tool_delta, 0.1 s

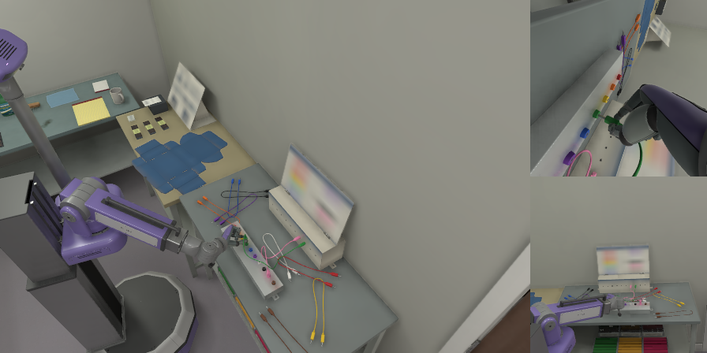R -128 1304 939, 85 48 22, -29 7 95, 0, tips 17 39 122, 16 60 122, 7 32 70, -8 28 64, -17 31 56. Base. Camera 1392, -2 70 71, 100 3 0

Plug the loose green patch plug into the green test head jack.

R505500503500500500501t500513495i502488497m500500501r500500500l500500501
